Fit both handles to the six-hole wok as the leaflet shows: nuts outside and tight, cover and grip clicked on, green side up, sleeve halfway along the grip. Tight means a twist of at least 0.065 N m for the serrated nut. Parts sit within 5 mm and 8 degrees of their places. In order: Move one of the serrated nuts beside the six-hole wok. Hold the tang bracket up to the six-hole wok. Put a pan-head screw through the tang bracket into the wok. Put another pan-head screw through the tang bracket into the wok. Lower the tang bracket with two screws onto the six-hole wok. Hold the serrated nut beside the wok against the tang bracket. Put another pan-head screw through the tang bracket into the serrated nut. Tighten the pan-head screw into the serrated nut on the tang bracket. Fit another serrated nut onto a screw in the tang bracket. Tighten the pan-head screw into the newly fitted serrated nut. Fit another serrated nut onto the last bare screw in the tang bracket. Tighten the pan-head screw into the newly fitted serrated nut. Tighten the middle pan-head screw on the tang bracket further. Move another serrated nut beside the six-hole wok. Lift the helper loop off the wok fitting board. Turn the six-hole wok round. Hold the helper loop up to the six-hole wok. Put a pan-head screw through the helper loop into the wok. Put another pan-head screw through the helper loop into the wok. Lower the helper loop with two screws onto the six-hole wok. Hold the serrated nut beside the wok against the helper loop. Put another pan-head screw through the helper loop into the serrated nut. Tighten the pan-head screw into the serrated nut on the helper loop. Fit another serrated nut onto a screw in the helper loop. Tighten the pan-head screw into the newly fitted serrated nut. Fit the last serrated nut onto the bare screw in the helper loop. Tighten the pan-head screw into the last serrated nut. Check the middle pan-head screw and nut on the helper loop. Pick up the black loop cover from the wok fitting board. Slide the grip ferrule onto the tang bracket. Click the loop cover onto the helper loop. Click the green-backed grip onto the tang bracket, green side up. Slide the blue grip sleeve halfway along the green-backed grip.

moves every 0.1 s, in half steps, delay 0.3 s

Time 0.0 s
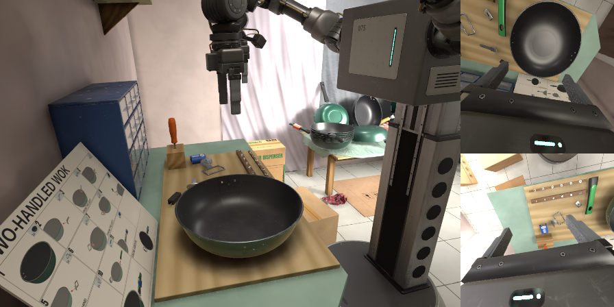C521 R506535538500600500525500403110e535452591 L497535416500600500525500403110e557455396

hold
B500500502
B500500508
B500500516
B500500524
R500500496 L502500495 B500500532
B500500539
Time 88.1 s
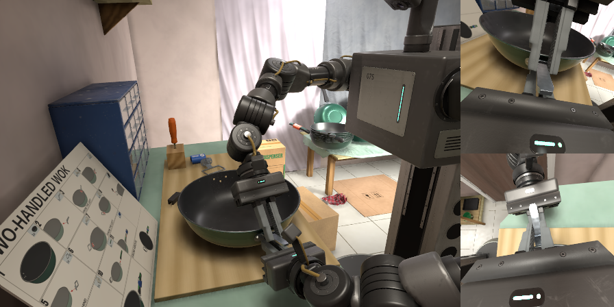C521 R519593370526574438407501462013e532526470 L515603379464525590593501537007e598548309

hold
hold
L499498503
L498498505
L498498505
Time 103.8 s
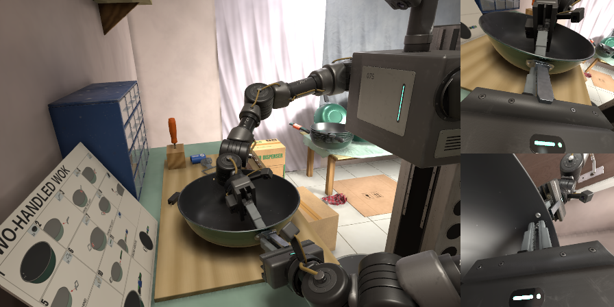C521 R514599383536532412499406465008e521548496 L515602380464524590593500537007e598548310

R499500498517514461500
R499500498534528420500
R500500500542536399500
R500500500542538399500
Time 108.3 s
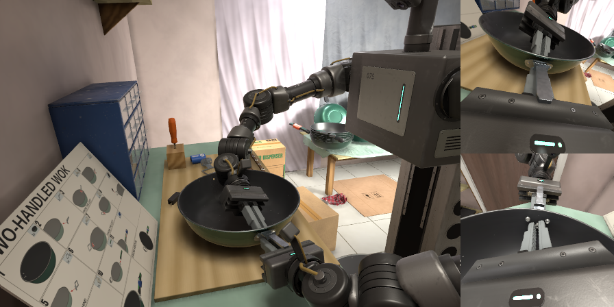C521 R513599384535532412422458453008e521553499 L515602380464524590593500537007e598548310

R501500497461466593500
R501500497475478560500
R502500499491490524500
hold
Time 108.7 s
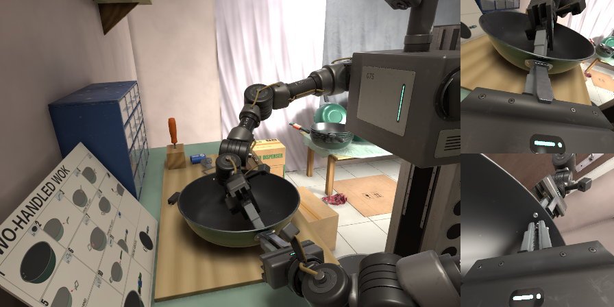C521 R514599384535531412482410461008e521549497 L515602380464524590593500537007e598548310

R502500499500500500500
hold
hold
R501500497
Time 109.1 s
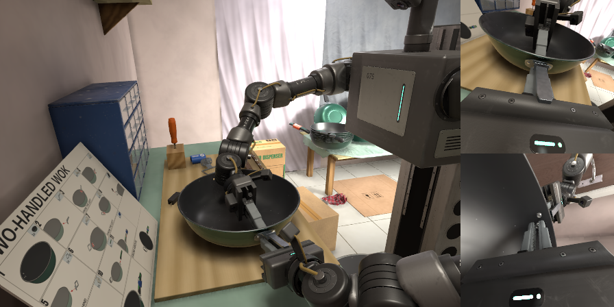C521 R514599384536532412503406467008e521547495 L515602380464524590593500537007e598548310

hold
hold
L501496502
L500494500
hold
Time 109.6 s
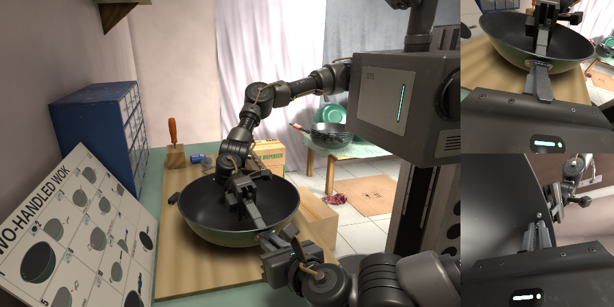C521 R514599384536532412503406467008e521547495 L515602380464524590593500537007e598548310

hold
hold
hold
hold
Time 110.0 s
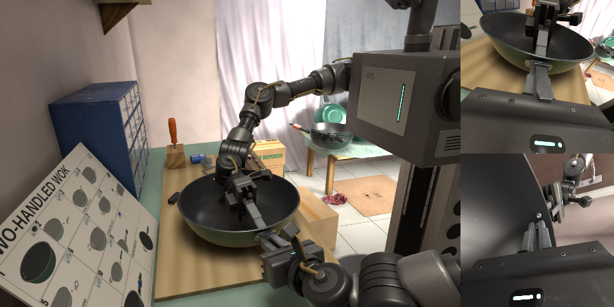C521 R514599383536532412503406467008e521547495 L515602380464524590593500537007e598548310

hold
R501502497516516459500
R501502497534530420500
R499500498542536399500 L500496504500500500500
R500500500543536398500 L500496504
R500500500543538398500
R500500500542538401500
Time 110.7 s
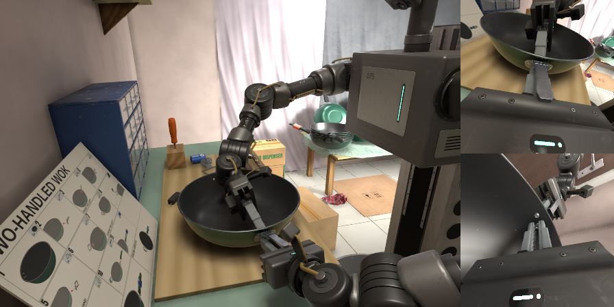C521 R514599383536532412476412459008e521548496 L515602380464524590593500537007e598548309

R498500501542538399500
R498498501541536402500
R498498501542536401500
R500500500542536401500
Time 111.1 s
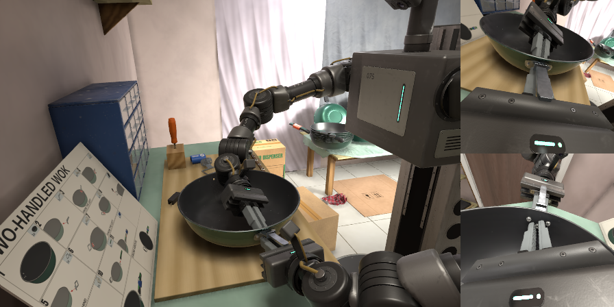C521 R514599383535532412418466454008e521553499 L515601380464524590593500537007e598548309

R500500500542536399500
R500500500541536402500
R500498500542536401500
R500498500541536402500
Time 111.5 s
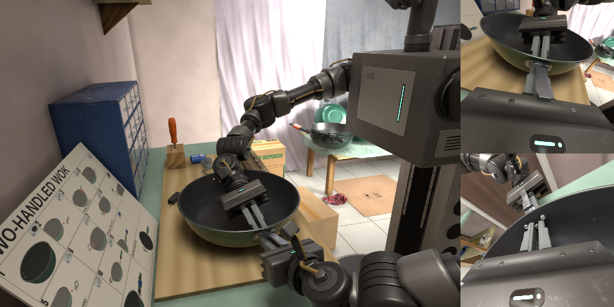C521 R514599383536532412411540479008e522558499 L515601380464524590593500537007e598548309

R500498500541536402500
R500500500539534407500
R500498500527522439500
hold
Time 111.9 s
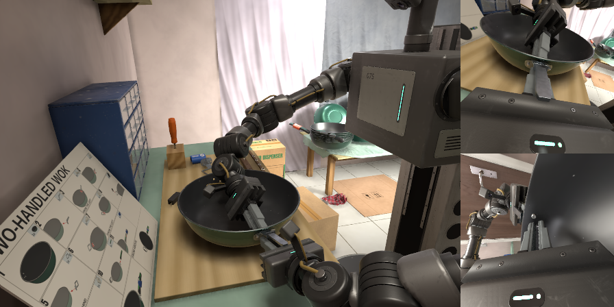C521 R514599383536532412458590516008e524563498 L515601380464524590593500537007e598548309

R500498500500502496500
hold
hold
R499498503
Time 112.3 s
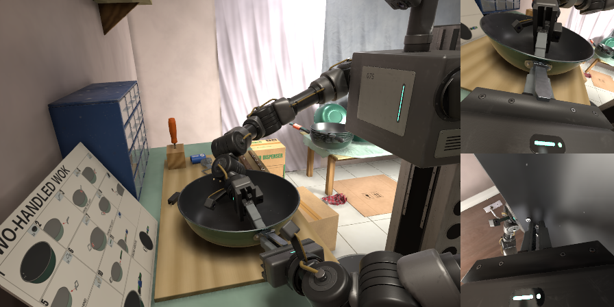C521 R514599383535532412504593536008e525565496 L515601380464524590593500537007e598548309

R498496505
hold
hold
hold
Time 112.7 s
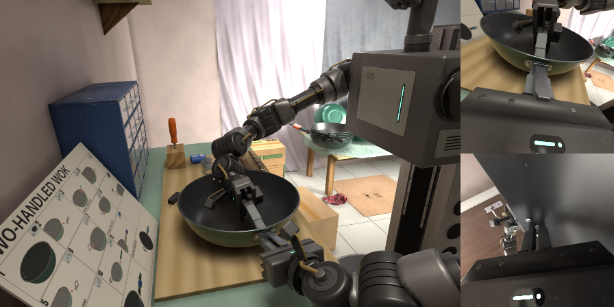C521 R514599383535532412504593535008e526566497 L515601380464524590593500537007e598548309

R500500500
hold
hold
hold
R501498502500500500510
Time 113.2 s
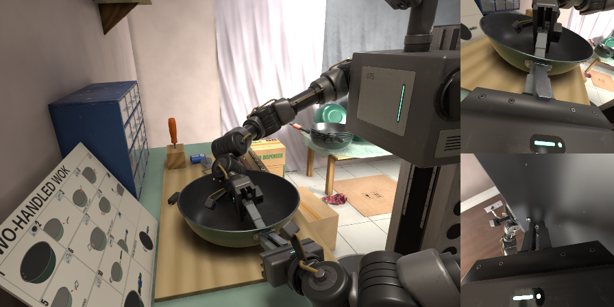C521 R514599383535532412504593535008e526566497 L515601380464524590593500537007e598548310

R501498502500500500505
hold
R499500503488490527500
R499498503473476565500
R499498503461466593500
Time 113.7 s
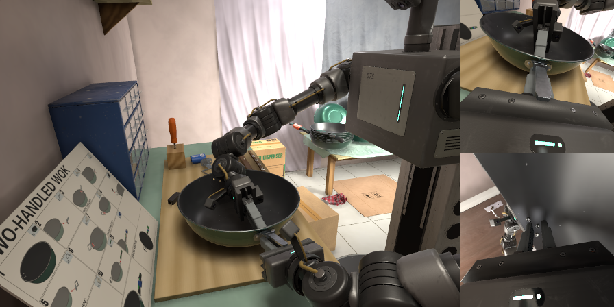C521 R514599383535532412504593535018e526566497 L515602380464524590593500537007e598548309

R501498502458464599500
R499500503458464599500
R500500500458464599500
R500500500458464601500
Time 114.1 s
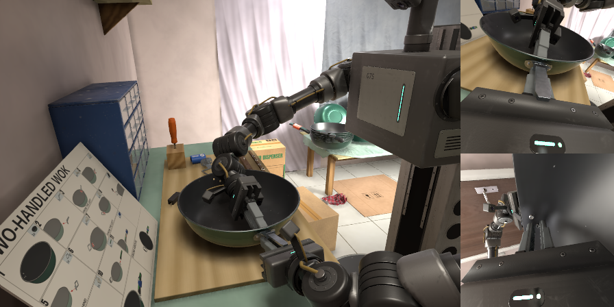C521 R514599383535532412465592519013e524563498 L515602380464524590593500537007e598548309

R500498500458464601500
R501498502458464599500
R500500500458464599500
R500500500458464599500
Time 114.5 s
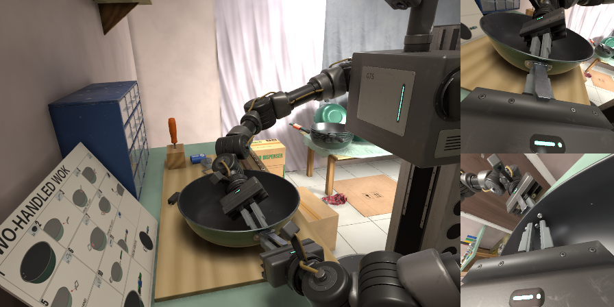C521 R513599384535532412413546482013e522558500 L515602380464524590593500537007e598548309

R500500500459464598500
R500500500458464599500
R503500501458464599500
R501498502458464599500
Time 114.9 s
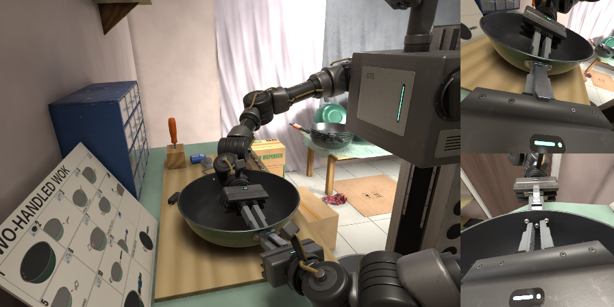C521 R513599384535532412415473456013e521553499 L515602380464524590593500537007e598548310

R500498500459464598500
R500500496469474572500
R503504492486488533500
R504504494
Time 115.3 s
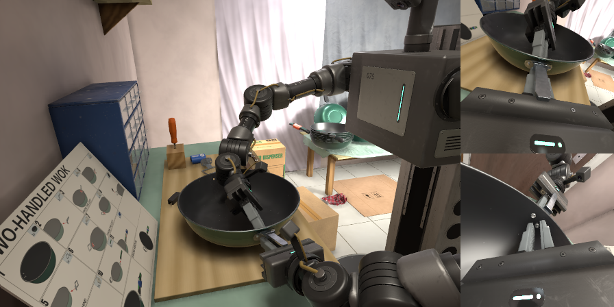C521 R513599384535532412468415457013e521549497 L515602380464524590593500537007e598548310

R503502497500500500500
hold
R502500499500500500487
hold
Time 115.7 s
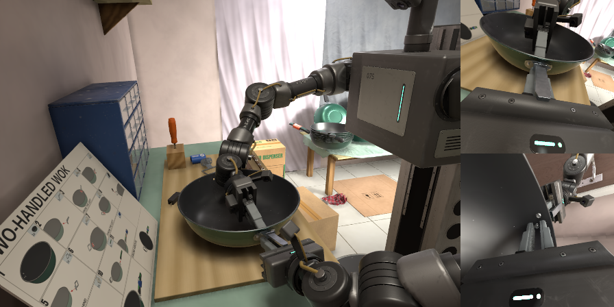C521 R514599383536532412502406467013e521547494 L515602380464524590593500537007e598548309

hold
hold
R502498499505504487500
R502500499520516453500
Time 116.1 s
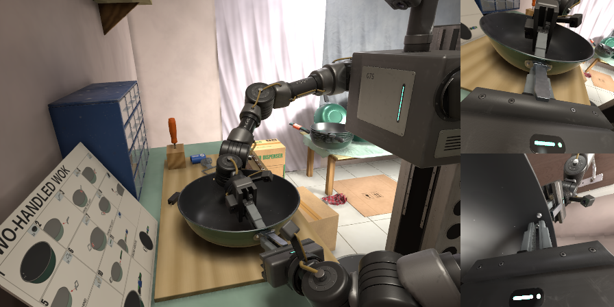C521 R514600383535532412502406467008e521547494 L515602380464524590593500537007e598548309

R502500499534528420500
R502500499541536402500
R502498499542538399500
R502498499542536399500
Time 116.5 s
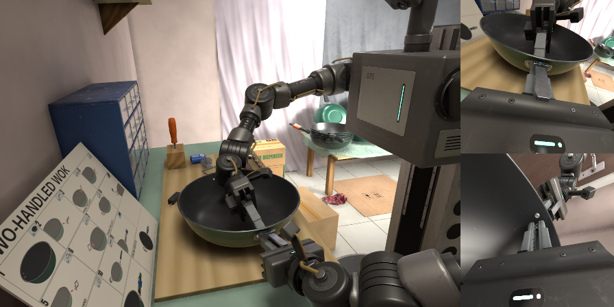C521 R514600383536532412481411459008e521548495 L515601380464524590593500537007e598548309

R502498499540536400500
R500498500540536400500
R499498498542536401500
R499500498542536401500
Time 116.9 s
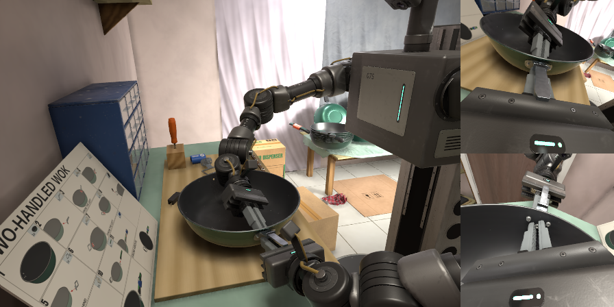C521 R514600383536532412421461453008e521552498 L515601380464524590593500537007e598548309

R499500498542538399500
R500500500540538400500
R500500500541536402500
R499498498541536402500
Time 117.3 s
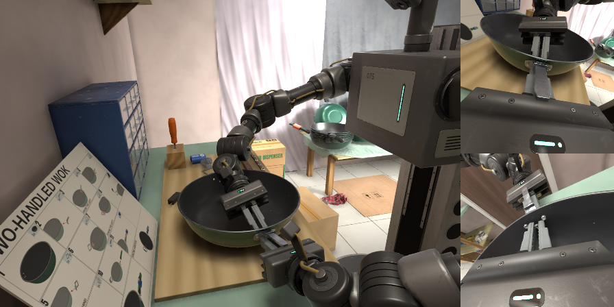C521 R514600383536532412409535476008e522557498 L515601380464524590593500538007e598548309

R499498498542536399500
R499498498542536401500
R500500500537532413500
R500500500522520448500
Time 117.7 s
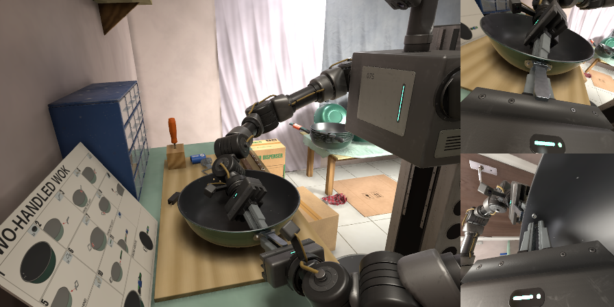C521 R514600383536532412453587513008e524562498 L515601380464524590593500538007e598548309

hold
R499500498501502497500
hold
hold
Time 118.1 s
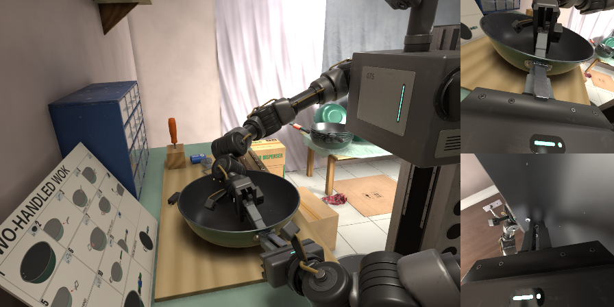C521 R514600383536532412504593536008e526566496 L515602380464524590593500537007e598548309

R500500500498500501510
R500500500498500501505
hold
hold
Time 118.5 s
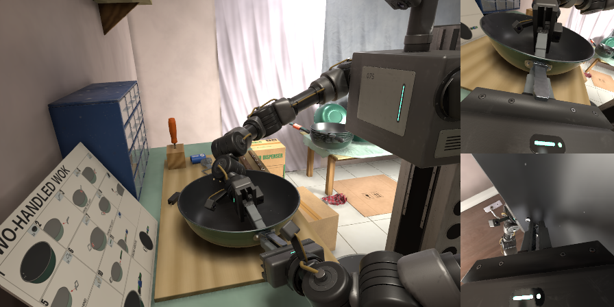C521 R514600383536532412504593536008e526565496 L515602380464525590593500538007e598548309

R500502500
hold
hold
R497498503
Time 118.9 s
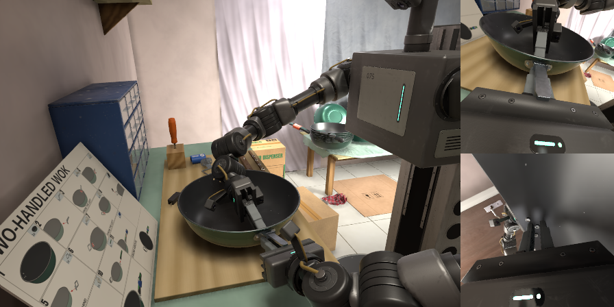C521 R514600383536532412504593535013e526566496 L515602380464524590593500537007e598548309

R496496506493496514500
R498498505479482549500
R500500504465470582500
R501498502459466598500
R500498500458464599500
R500500500458464599500
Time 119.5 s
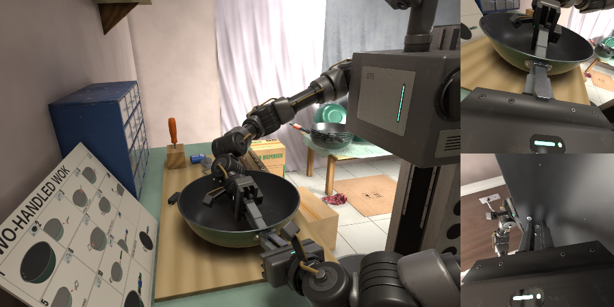C521 R513599383536532412481595526013e525565497 L515602380464524590593500537007e598548309

R498500501458464599500
R501500502458464599500
R501498502458464599500
R501500502458464599500
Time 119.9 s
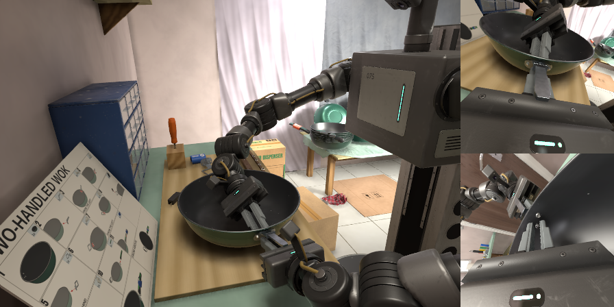C521 R514599383536532412421561490013e523560499 L515602380464524590593500537007e598548309

R500500500458464601500
R500498500458464601500
R500500500458464599500
R500500500457464597500
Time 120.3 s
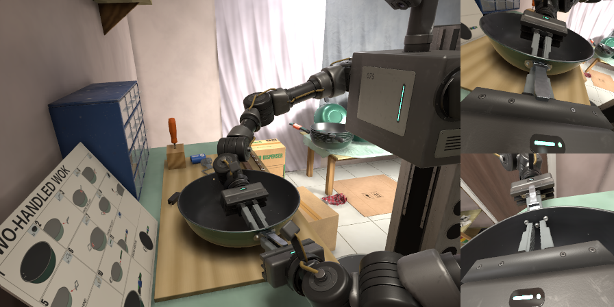C521 R513599384535532412409490460013e521555500 L515602380464524590593500537007e598548309

R500500500458464599500
R501498502458464599500
R502500499464468585500
R503502497479482549500
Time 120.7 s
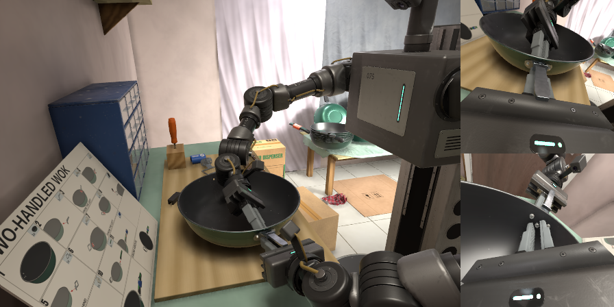C521 R513599383535531412453425454013e521550498 L515602380464524590593500537007e598548309

R502502495
hold
hold
R502500499
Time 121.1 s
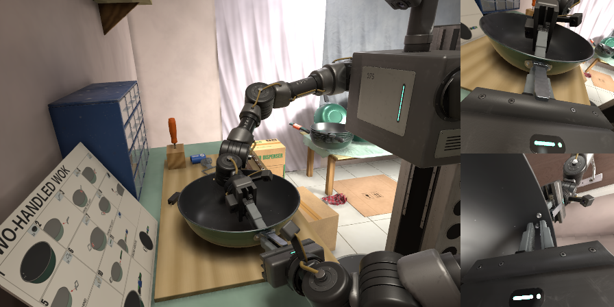C521 R514599383535532412503406467013e521547495 L515602380464524590593500537007e598548309

R502500499500500500487
hold
hold
hold
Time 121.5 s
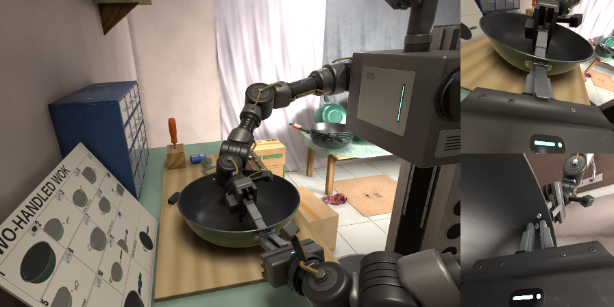C521 R514599382535532412502406467013e521547494 L515602380464524590593500537007e598548309

R500500500506504484500
R500500500522518448500
R500500500535530418500
R502498499540536405500
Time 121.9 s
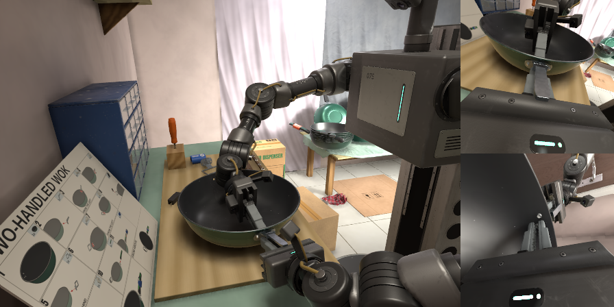C521 R514600383535532412502406467008e521547494 L515602380464524590593500537007e598548309

R502498499542536401500
R500498500542536399500
R500498500540536400500
R500500500541536402500
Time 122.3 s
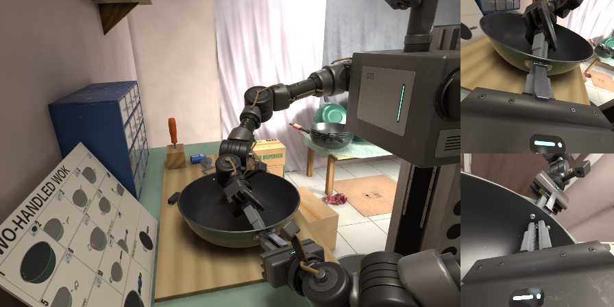C521 R514600383535532412453425454008e521550496 L515602380464524590593500537007e598548309

R500498500542536401500
R500498500541536402500
R500498500542538399500
R500500500542538399500
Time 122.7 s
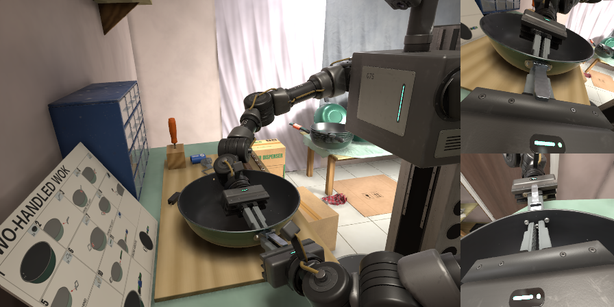C521 R514600383536532412408499462008e521555498 L515601380464524590593500537007e598548309

R500500500542536401500
R500500500541536402500
R499498498541536402500
R500498500542538399500
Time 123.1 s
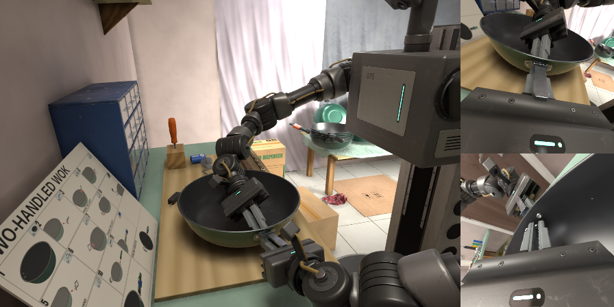C521 R514600383535532412421561491008e523560499 L515601380464524590593500537007e598548309

R500498500536532415500
R500500500519518451500
R500500500506506484500
hold
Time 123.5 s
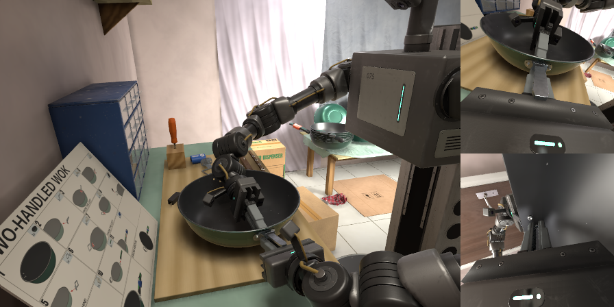C521 R514600383535532412490595531008e525564497 L515601380464524590593500537007e598548309

hold
R500500500498500501510
R500500500498500501505
R500498500500500500500
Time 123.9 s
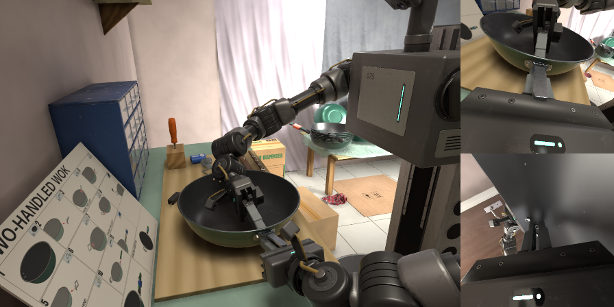C521 R514600383536532412505593536008e526566496 L515602380464524590593500537007e598548309

R500502500
hold
R499500503
R499498507499500503500
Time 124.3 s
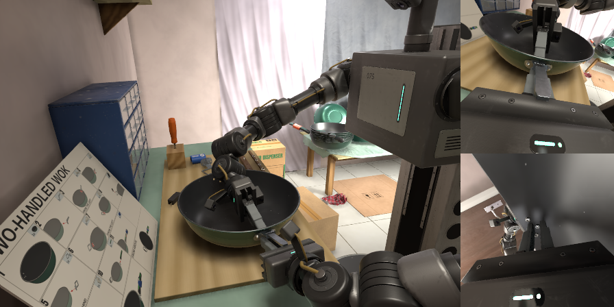C521 R514600383536532412505593536013e526566496 L515602380464524590593500537007e598548309

R497498508486488533500
R497498503470474569500
R500498500461466591500
R502498499458464599500
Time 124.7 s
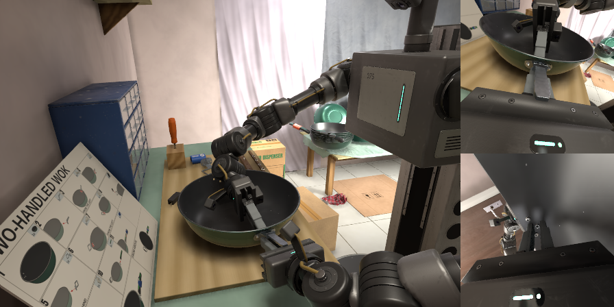C521 R514599383535532412502594535013e526566496 L515602380464524590593500537007e598548309

R501500502458464599500
R499500503456464600500
R501500502458464599500
R500498500458464599500
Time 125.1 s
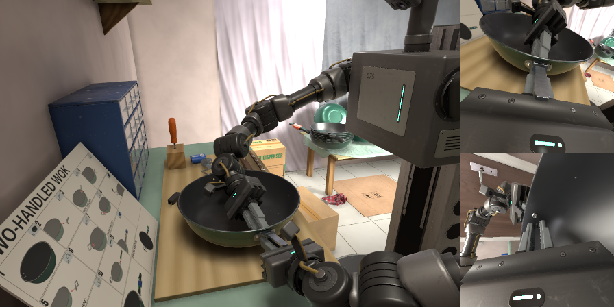C521 R514599383536532412439579504013e524562498 L515602380464524590593500537007e598548309

R500498500458464599500
R500500500458464599500
R500500500458464599500
R500500500458464599500
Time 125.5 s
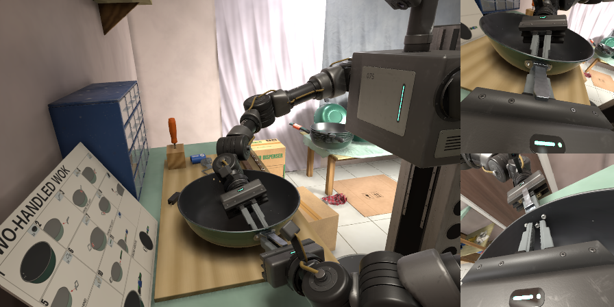C521 R514599383536532412407518469013e522557499 L515602380464524590593500537007e598548309

R501500502458464599500
R501500502458464599500
R500498500458464599500
R500500500459466596500
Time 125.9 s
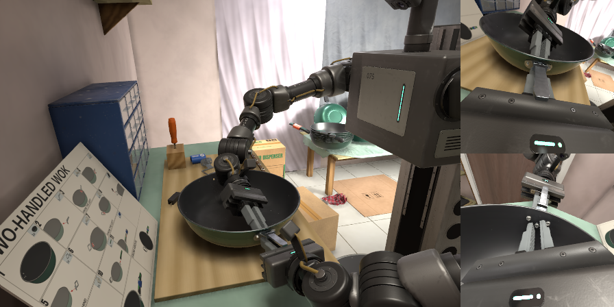C521 R513599383536532412431445452013e521552498 L515602380464524590593500537007e598548309

R501500497470474569500
R502502495487488530500
hold
hold
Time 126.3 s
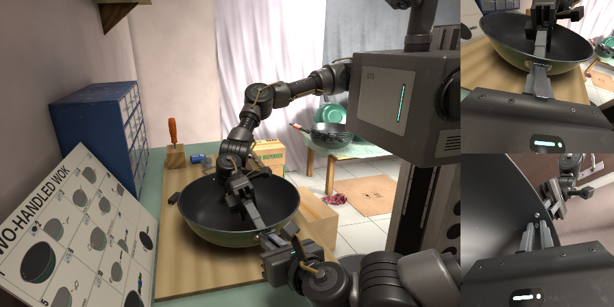C521 R514599383535532412495407465013e521548496 L515602380464524590593500537007e598548309

R500500500499502498487
hold
R500500500500500500500
hold
